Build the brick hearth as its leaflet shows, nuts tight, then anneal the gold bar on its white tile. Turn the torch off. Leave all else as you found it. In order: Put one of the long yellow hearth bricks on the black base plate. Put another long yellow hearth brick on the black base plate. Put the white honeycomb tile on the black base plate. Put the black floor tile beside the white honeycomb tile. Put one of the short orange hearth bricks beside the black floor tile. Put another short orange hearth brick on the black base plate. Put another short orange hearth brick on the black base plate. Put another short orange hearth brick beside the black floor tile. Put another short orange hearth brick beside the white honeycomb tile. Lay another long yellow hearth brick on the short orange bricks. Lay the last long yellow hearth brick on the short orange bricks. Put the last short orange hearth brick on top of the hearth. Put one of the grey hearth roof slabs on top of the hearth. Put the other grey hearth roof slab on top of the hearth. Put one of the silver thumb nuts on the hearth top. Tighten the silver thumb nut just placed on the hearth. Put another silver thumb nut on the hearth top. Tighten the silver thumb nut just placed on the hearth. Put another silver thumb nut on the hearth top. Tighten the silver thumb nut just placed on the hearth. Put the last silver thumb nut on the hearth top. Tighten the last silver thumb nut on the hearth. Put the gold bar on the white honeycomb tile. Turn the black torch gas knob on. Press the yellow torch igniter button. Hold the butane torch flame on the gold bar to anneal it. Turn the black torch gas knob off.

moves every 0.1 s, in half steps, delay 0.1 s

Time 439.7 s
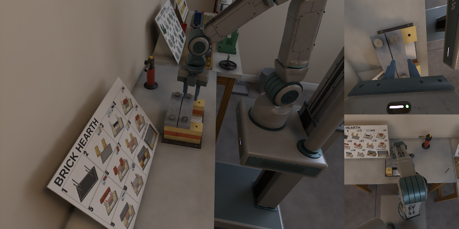C542 R527633423500600499597500475033e598522422

R531528614502470500497
R531528614502470500500
R531526614500470500500
R531528614500468500500
R529528615500468500497
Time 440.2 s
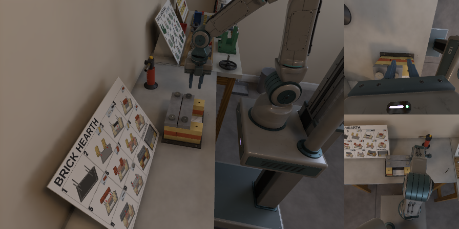C542 R534640452500600499600500501030e596523427

R529528613502470500500
R529526615502470500500
R529528615500470500500
R529528615500468500500
R531528614500468502500
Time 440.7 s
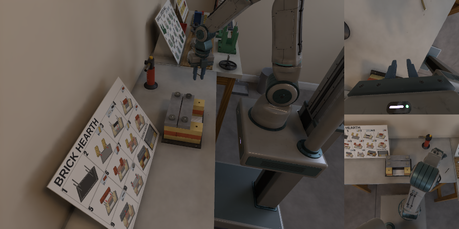C542 R541648481500600499596500527027e587526436

R531526614502468502496
R531528614500468500500
R529530613500466500500
R528536607500468500500
R523540595502474500500
